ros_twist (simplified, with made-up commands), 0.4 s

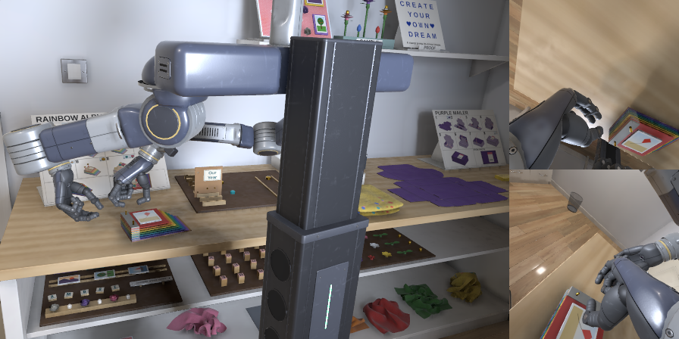R 401 204 91, -5 0 -100, 2 100 0, 18, tips 17 24 106, 17 70 108, 6 44 74, -10 40 66, -22 39 60. L 460 284 72, -53 -72 -44, -3 -51 86, 10, tips 15 -34 125, 23 -59 125, 6 -59 125, -10 -40 66, -22 -40 59. Base. Camera -658 514 556, 79 -53 -30, -54 -84 6

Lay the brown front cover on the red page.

right_twist: {linear: {x: 0.005, y: -0.001, z: 0.000}, angular: {x: 0.00, y: 0.00, z: 0.00}}
right_gripper: {position: 0.018}
right_thumb: {thumb_x: 0.000, thumb_y: 0.000, thumb_z: 0.000}
right_index: {index_x: 0.000, index_y: 0.000, index_z: 0.000}
right_middle: {middle_x: 0.000, middle_y: 0.000, middle_z: 0.000}
right_ring: {ring_x: 0.000, ring_y: 0.000, ring_z: 0.000}
right_little: {little_x: 0.000, little_y: 0.000, little_z: 0.000}
left_twist: {linear: {x: 0.004, y: -0.001, z: 0.000}, angular: {x: 0.00, y: 0.00, z: 0.00}}
left_gripper: {position: 0.010}
left_thumb: {thumb_x: 0.000, thumb_y: 0.000, thumb_z: 0.000}
left_index: {index_x: 0.000, index_y: 0.000, index_z: 0.000}
left_middle: {middle_x: 0.000, middle_y: 0.000, middle_z: 0.000}
left_ring: {ring_x: 0.000, ring_y: 0.000, ring_z: 0.000}
left_little: {little_x: 0.000, little_y: 0.000, little_z: 0.000}
cmd_vel: {linear: {x: -0.004, y: -0.001}, angular: {z: 0.000}}
